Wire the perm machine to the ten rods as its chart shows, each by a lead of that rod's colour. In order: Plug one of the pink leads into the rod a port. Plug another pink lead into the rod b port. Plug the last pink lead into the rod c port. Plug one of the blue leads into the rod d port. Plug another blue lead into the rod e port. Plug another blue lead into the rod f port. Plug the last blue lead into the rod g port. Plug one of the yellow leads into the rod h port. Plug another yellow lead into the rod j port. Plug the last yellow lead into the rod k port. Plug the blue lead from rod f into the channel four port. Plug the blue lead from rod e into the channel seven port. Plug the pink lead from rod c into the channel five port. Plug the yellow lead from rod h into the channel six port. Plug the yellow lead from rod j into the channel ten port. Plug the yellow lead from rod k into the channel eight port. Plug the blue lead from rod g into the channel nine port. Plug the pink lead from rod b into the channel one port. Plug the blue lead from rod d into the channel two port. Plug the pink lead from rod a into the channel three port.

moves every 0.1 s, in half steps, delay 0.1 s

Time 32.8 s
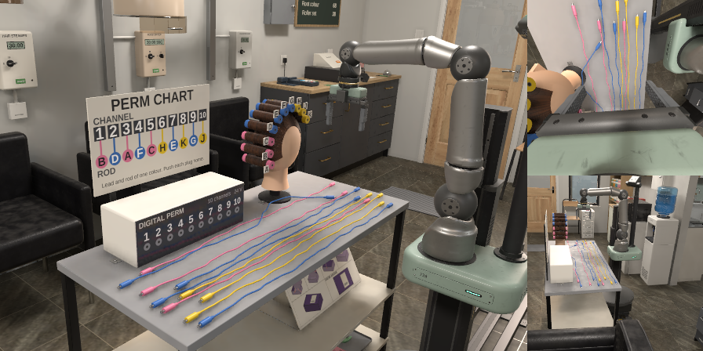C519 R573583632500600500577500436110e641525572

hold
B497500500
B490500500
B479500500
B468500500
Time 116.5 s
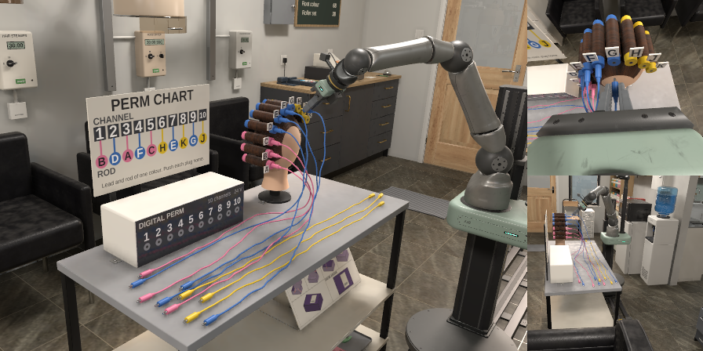C519 R542570635446571545563500577012e658524640

R486500513
R472500525
R468502528
R475500521500502502500
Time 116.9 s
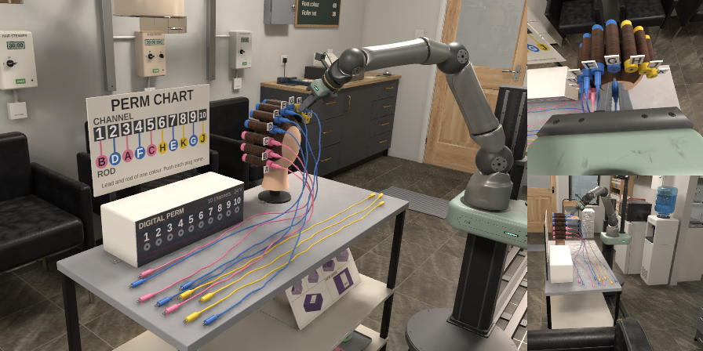C519 R537570639446571545564500577012e654527642

R482500515
R484500513
R484500515
R483500517
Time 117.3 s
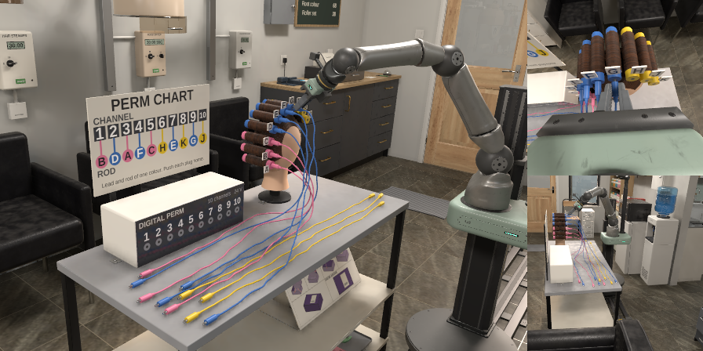C519 R534570641446571545564500577012e652528642

R484500515
hold
R498500502
R504500499
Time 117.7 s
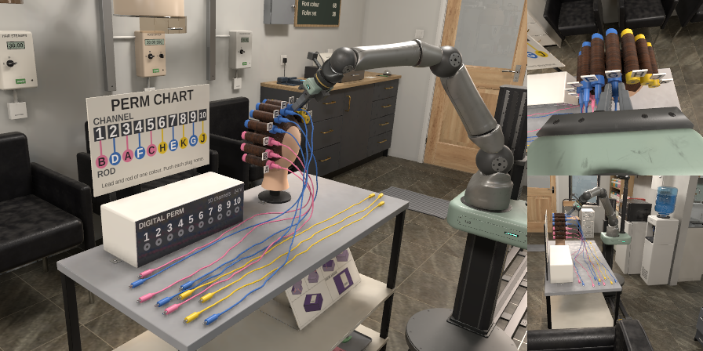C519 R533570642446571545564500577012e651529642

R504500497
hold
hold
hold
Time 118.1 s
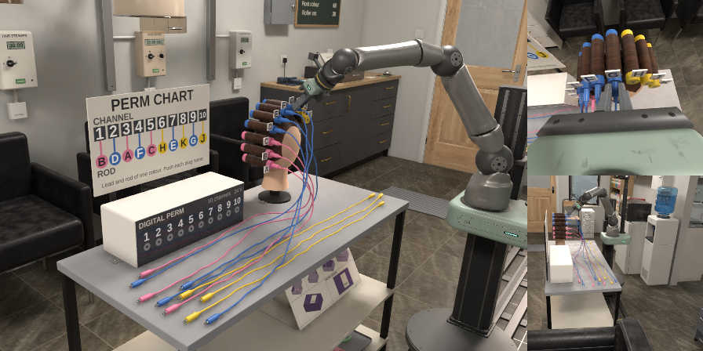C519 R533570642445570545564500577012e652528642

hold
R504500499500500500510
hold
hold
hold
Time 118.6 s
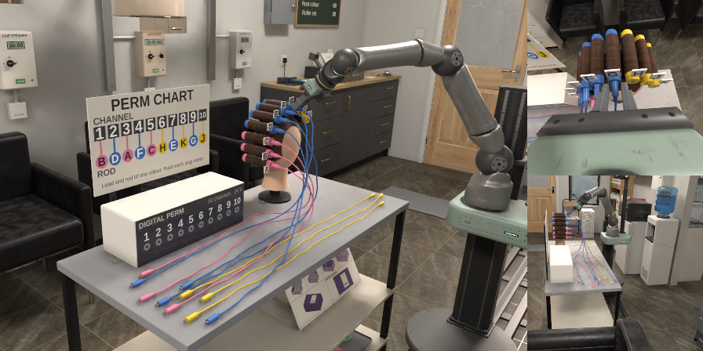C519 R534570642445570545564500577022e652528642

R505494495
R516480487
R531468482500502500500
R554460486500510500500e536478496
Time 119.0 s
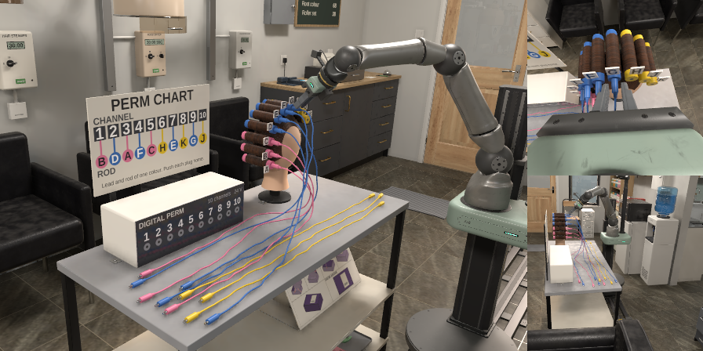C519 R539565639446570546565500576022e655526641

R571468498500522498500
R572492518500530498500
R565524525500536500500
R559546526500538500500
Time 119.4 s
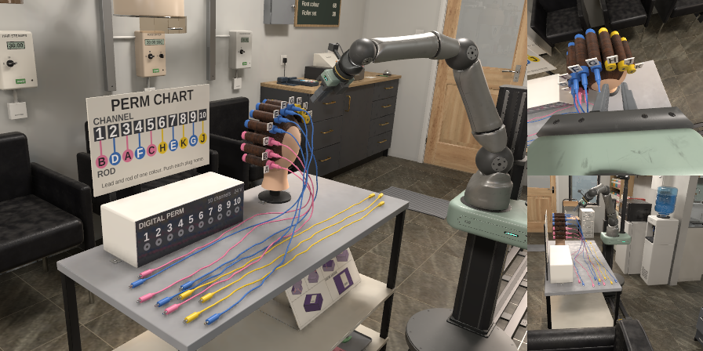C519 R553565642456571556579500561022e663522640

R554562517500538500500
R549572514500538498500
R546576510500538498500
R546576508500538498500
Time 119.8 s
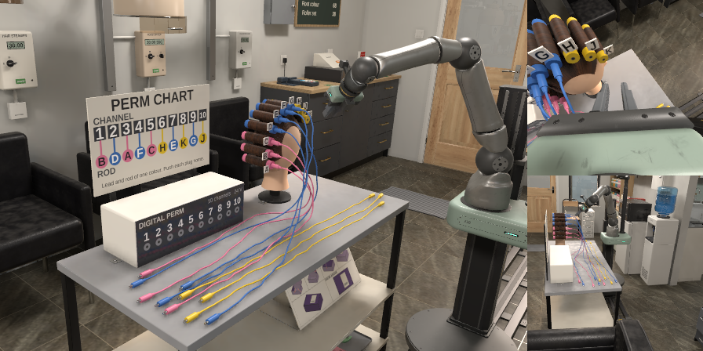C519 R564580645474571566593501536022e662522638

R546576510500538500500
R546576510500538500500e472514501
R546576510500538498500
R546576510500538498500
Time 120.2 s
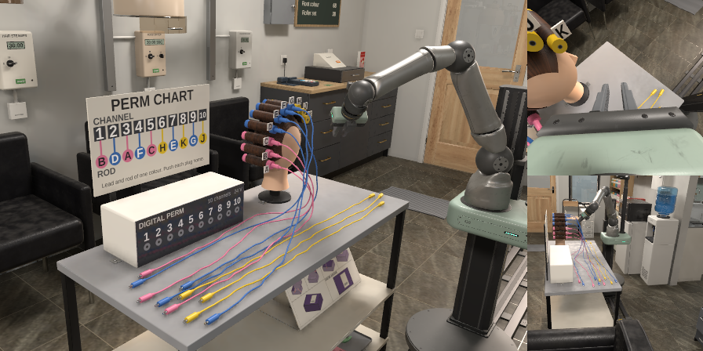C519 R574597647494571570600500508022e657525638

R546576508500538500500
R546576510500538500500
R546576510500538498500
R546574508498538498500
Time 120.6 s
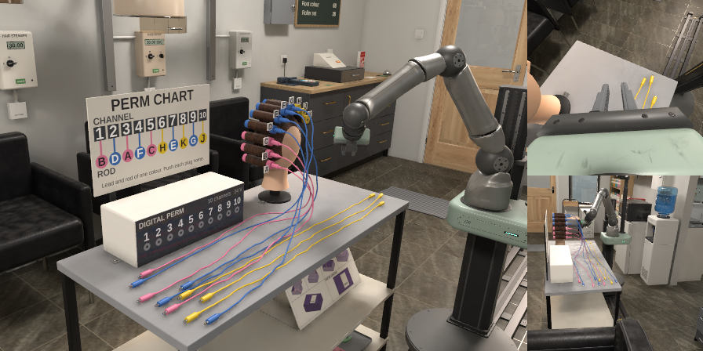C519 R585614650515570569598500479022e650529637

R546574508498538500500
R546576510500538500500e468524512
R544574508500536500500e466526514
R544572508500534500500e470526511
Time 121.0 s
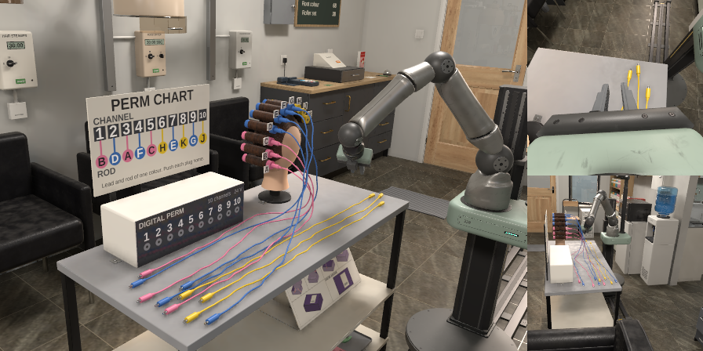C519 R595630651534571562588500452022e643534639

R540562505500530500500
R529548505498524500500
R517530503498516500500
hold
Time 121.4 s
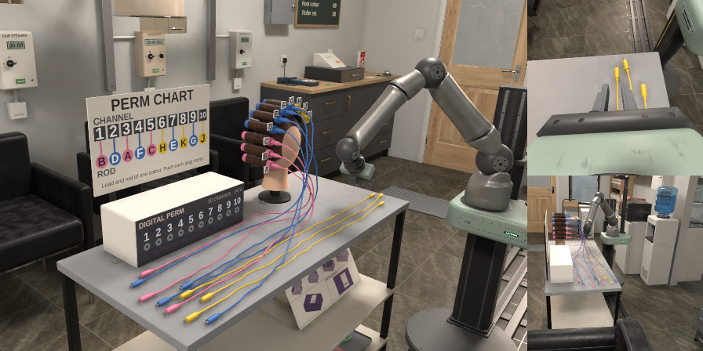C519 R601641653545571555577500437022e639538641

R502502500
hold
hold
R508506511
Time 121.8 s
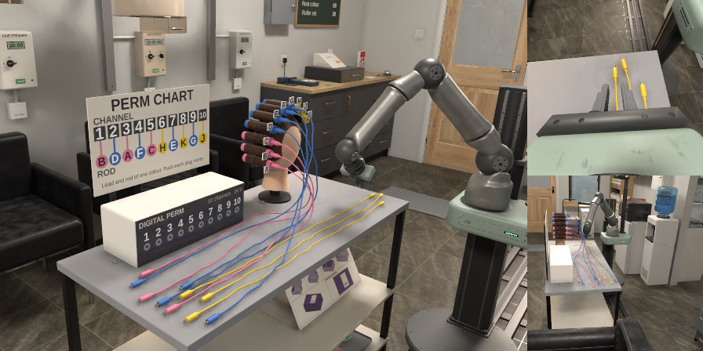C519 R602642653545571554577500436022e639538641

R520514523
R528520534
R531522537
R526524532500502498500
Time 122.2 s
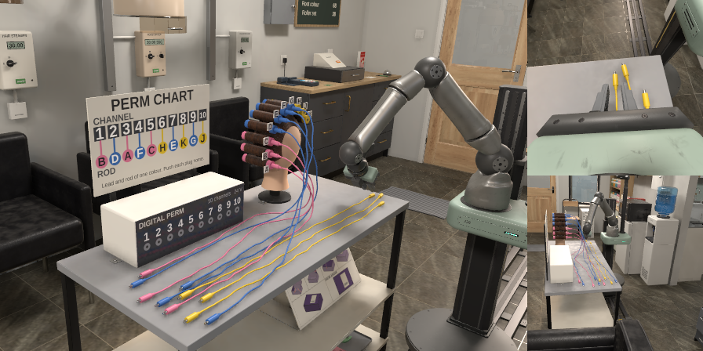C519 R607646659545571554577500436022e640537643

R521524525
R513522516
R508518509
R503518504
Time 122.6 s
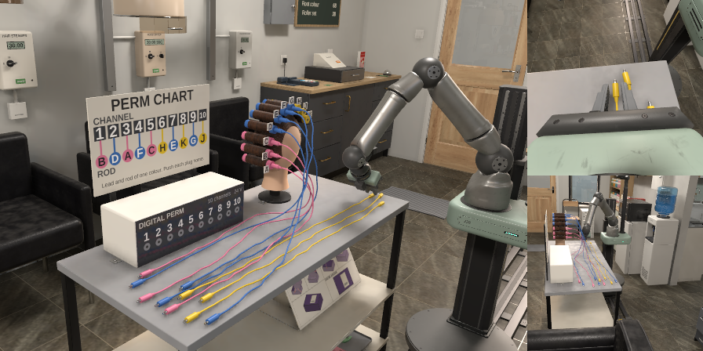C519 R611650663546571554576499435022e639539645

R500516500
R500510498
hold
hold
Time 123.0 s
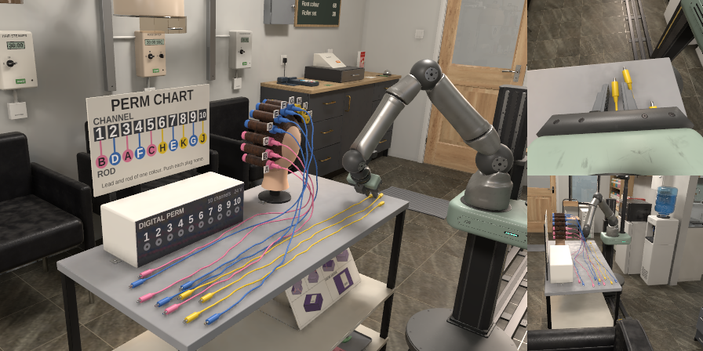C519 R611653663546571554576499435022e638540644

R500500500500500500478
hold
hold
hold
hold
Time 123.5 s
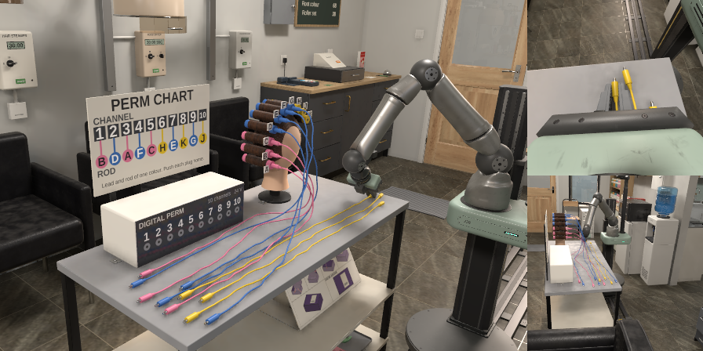C519 R611653663546571554576499435011e637540644

hold
R500482500500494502500
R500462502502486502500
R500440500503478504500e548458496
R496424501503470504500
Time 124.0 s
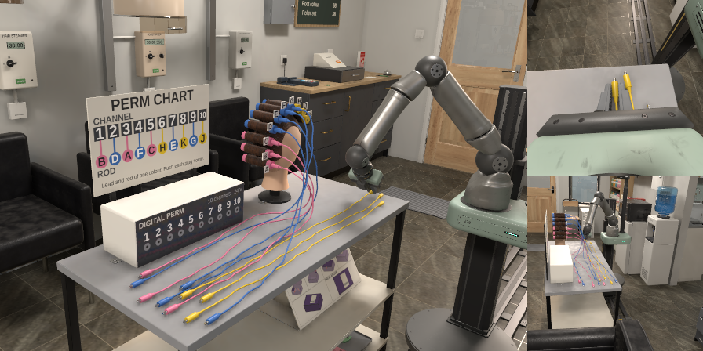C519 R610645663539571559583501444011e644534644

R494414499503466504500
R486414492503466504500
R478418488503466504500
R469424483503464504500
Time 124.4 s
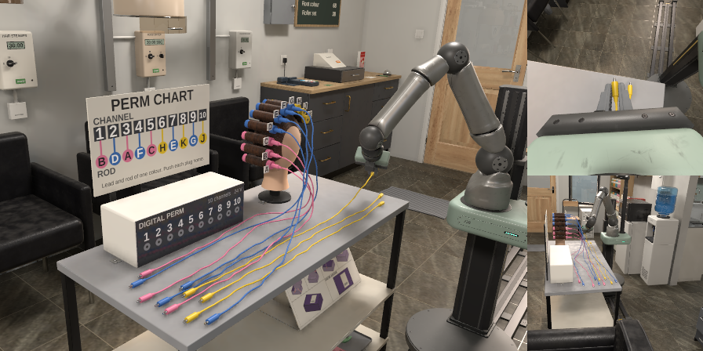C519 R607626662520571568594505467011e660523640

R457430477501464504500
R448432473501466504500
R442436470501466504500
R439438466501464506500
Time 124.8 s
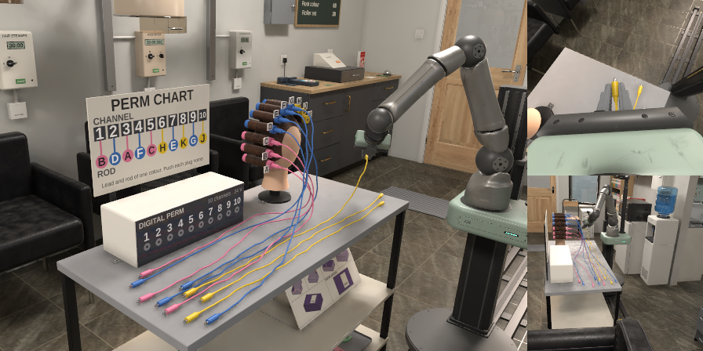C519 R597611656499571571599508493011e669519638

R439440466501464506500
R439440466499466504500
R437440466499466504500
R437438466499464506500
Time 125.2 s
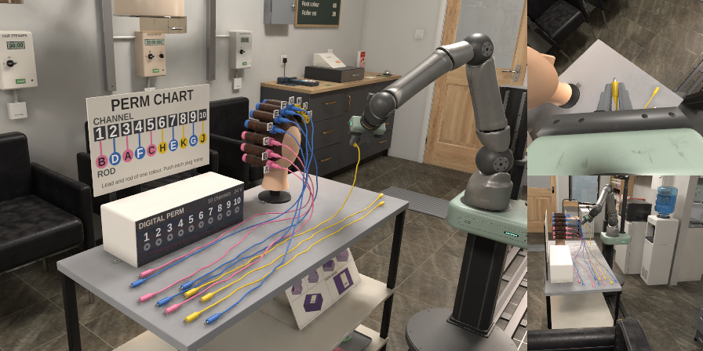C519 R583598648478571567597511520011e673518637

R437438464499464506500
R437438464499464504500
R439440464499464504500
R440440468497464505500e504498510
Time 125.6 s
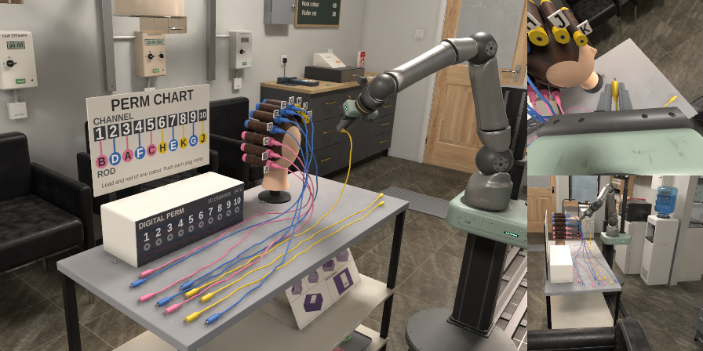C519 R569584640458570558588515546012e675517637

R437444475497464505500e498500513
R436450483497466505500
R437464501497466505500
R440480519497470505500
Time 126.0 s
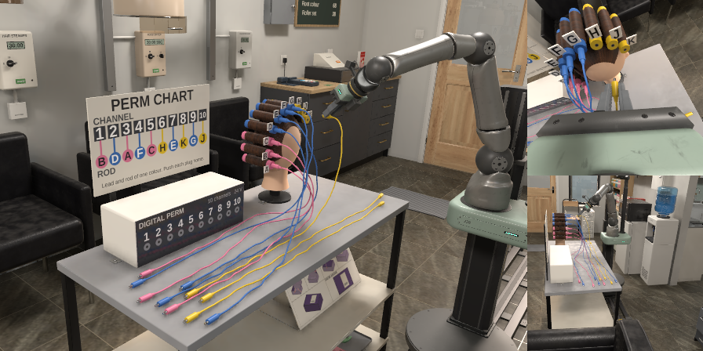C519 R555573637443570543572518567012e673517639

R452492527497476505500
R467498522498484502500
R484500515500492502500
hold
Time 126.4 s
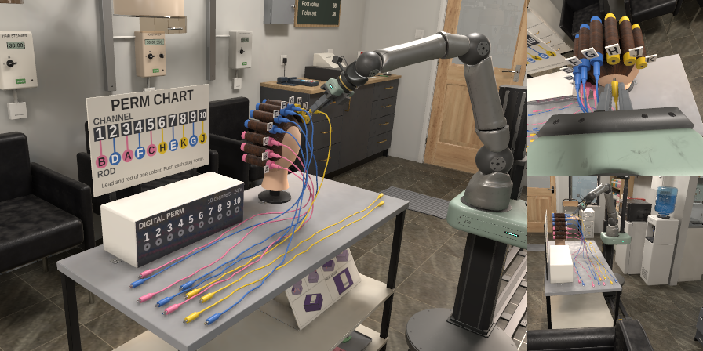C519 R547572641436569534563520575012e672518642

R502500502500500500500
hold
R500500500
hold
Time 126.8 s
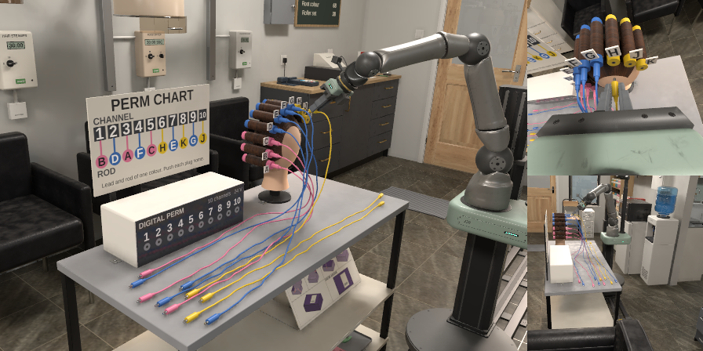C519 R547572642436569534562520575012e672518642

R498502500
R490502510498500500500
R479500520
R474500525
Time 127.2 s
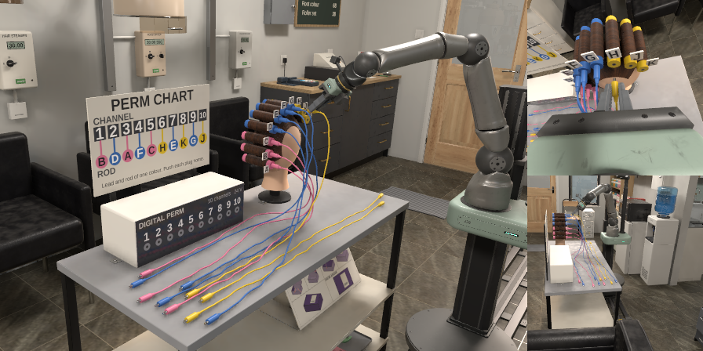C519 R545572644436569534563521575012e670519643

R475500521
R480500516
R486500513
R488500510
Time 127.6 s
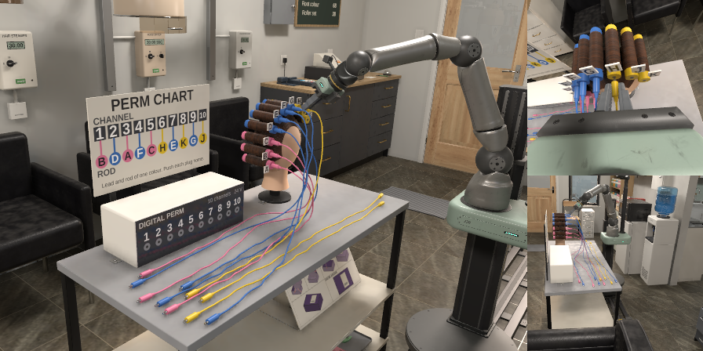C519 R541572647436569534562521575012e666520645

R486500513
R482500515
R482502515
R484502515
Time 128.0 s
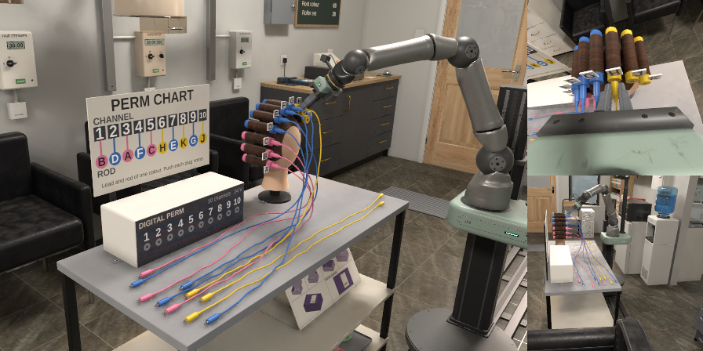C519 R539572649437570533563521575012e664521646

R490500510
R495500505
R500500500
R502500500
